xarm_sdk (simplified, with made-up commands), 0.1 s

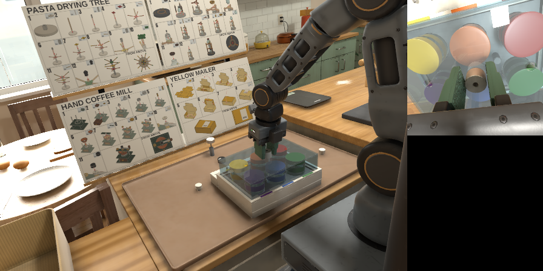R 403 53 134, 17 0 -99, -3 -100 0, 31. Base. Camera -220 528 552, 83 -38 -41, -46 -88 -13
arm.set_servo_cartesian([403.5, 52.8, 134.0, -179.9, -9.9, -1.9])
arm.set_gripper_position(281)
base.move(0.0, 0.0, 0.0)

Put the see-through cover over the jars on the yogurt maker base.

arm.set_servo_cartesian([403.5, 52.8, 133.1, -179.9, -9.8, -1.9])
arm.set_gripper_position(386)
